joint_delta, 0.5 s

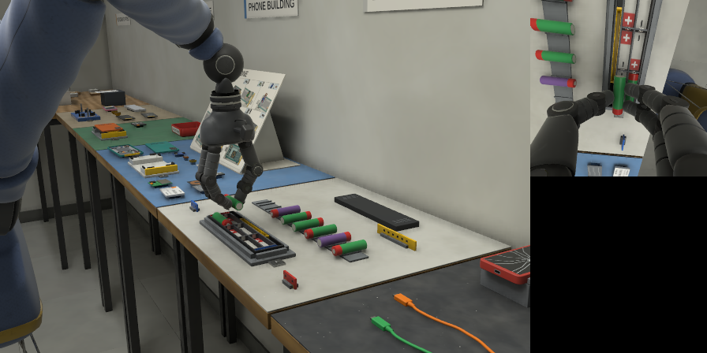R joints -13 132 34 132 -70 38 -20, 518 -350 67, 1 0 -100, -100 6 -1, 13, tips 0 -18 176, 15 17 177, -15 17 177. Torso joints 371. Base. Camera -20 -1338 402, 51 82 -25, 84 -54 -3

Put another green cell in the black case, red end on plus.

R498496498507502494527487t500507497i500495498m500495498 B500500500
